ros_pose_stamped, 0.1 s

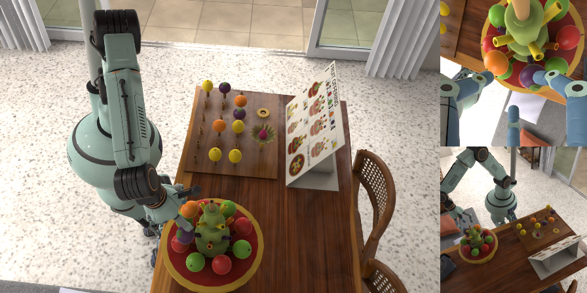R 42 -475 1068, 32 13 -94, -56 -77 -30, 62, tips 0 -39 147, 34 19 146, -34 19 147. Base. Camera -29 -1016 1997, 21 60 -77, 95 -32 1
pose: {position: {x: 0.0420, y: -0.4753, z: 1.0675}, orientation: {x: -0.933, y: 0.315, z: -0.130, w: 0.116}}
gripper: {position: 0.0621}
thumb: {thumb_x: 0.0000, thumb_y: -0.0392, thumb_z: 0.1466}
index: {index_x: 0.0336, index_y: 0.0194, index_z: 0.1465}
middle: {middle_x: -0.0340, middle_y: 0.0195, middle_z: 0.1468}
base: {forward: 0.0000, left: 0.0000, turn_left: 0.000}

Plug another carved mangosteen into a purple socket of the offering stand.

pose: {position: {x: 0.0632, y: -0.4163, z: 1.0788}, orientation: {x: -0.940, y: 0.315, z: -0.087, w: 0.096}}
gripper: {position: 0.0627}
thumb: {thumb_x: 0.0000, thumb_y: -0.0394, thumb_z: 0.1466}
index: {index_x: 0.0338, index_y: 0.0194, index_z: 0.1461}
middle: {middle_x: -0.0340, middle_y: 0.0198, middle_z: 0.1464}
base: {forward: -0.0001, left: 0.0001, turn_left: 0.000}
